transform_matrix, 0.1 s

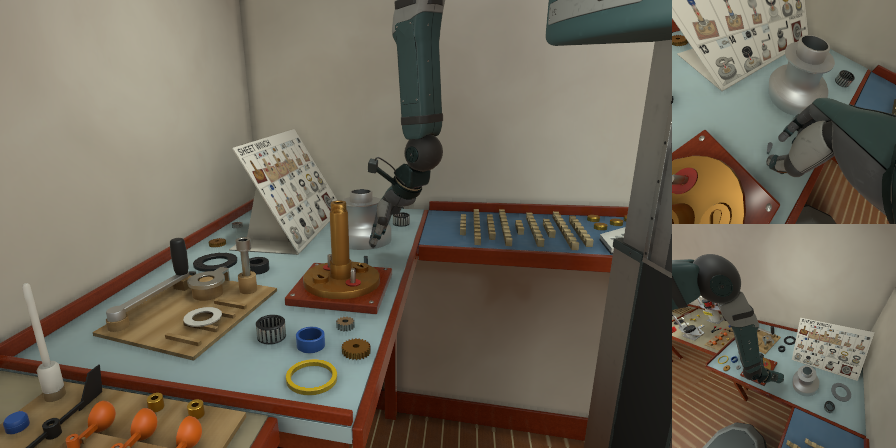R 379 -329 59, 42 24 -88, -2 -96 -27, 15, tips 15 25 124, 16 67 125, 6 43 74. Base. Camera 462 646 408, 0 -95 -30, -100 1 -4
matrix: 0.907 -0.022 0.421 0.379 -0.133 -0.962 0.237 -0.329 0.399 -0.271 -0.876 0.059; gripper: 0.015; thumb: 0.015 0.025 0.124; index: 0.016 0.067 0.125; middle: 0.006 0.043 0.074
base: 0.000 0.000 0.000

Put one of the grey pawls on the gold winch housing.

matrix: 0.927 0.123 0.354 0.374 0.055 -0.979 0.197 -0.327 0.371 -0.164 -0.914 0.056; gripper: 0.013; thumb: 0.015 0.027 0.124; index: 0.015 0.066 0.125; middle: 0.006 0.044 0.074
